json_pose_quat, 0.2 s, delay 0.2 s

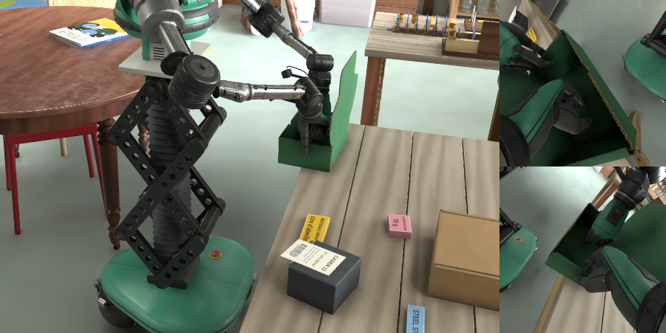R 408 -114 862, 0 -9 -100, 10 99 -8, 0, tips 16 42 124, 15 69 124, 6 44 67, -10 41 59, -22 41 54. L 415 47 824, 15 25 -96, 4 96 26, 15, tips 15 -26 125, 15 -67 126, 7 -44 74, -10 -40 66, -22 -39 59. Base. Camera 608 -1784 1710, -18 86 -48, 97 23 3
{"right": {"position": [0.408, -0.114, 0.862], "rotation": [0.002, 0.052, 0.998, -0.043], "gripper": 0.000, "thumb": [0.016, 0.042, 0.124], "index": [0.015, 0.069, 0.124], "middle": [0.006, 0.044, 0.067], "ring": [-0.010, 0.041, 0.059], "little": [-0.022, 0.041, 0.054]}, "left": {"position": [0.415, 0.047, 0.824], "rotation": [0.074, 0.032, 0.988, 0.131], "gripper": 0.015, "thumb": [0.015, -0.026, 0.125], "index": [0.015, -0.067, 0.126], "middle": [0.007, -0.044, 0.074], "ring": [-0.010, -0.040, 0.066], "little": [-0.022, -0.039, 0.059]}, "base": [0.000, 0.000, 0.000]}

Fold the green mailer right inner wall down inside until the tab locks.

{"right": {"position": [0.408, -0.111, 0.849], "rotation": [-0.004, 0.052, 0.995, -0.080], "gripper": 0.003, "thumb": [0.016, 0.039, 0.124], "index": [0.016, 0.072, 0.124], "middle": [0.006, 0.044, 0.066], "little": [-0.021, 0.041, 0.054]}, "left": {"position": [0.415, 0.049, 0.818], "rotation": [0.070, 0.033, 0.988, 0.135], "gripper": 0.020, "index": [0.014, -0.076, 0.127], "middle": [0.006, -0.044, 0.074], "little": [-0.021, -0.039, 0.059]}}
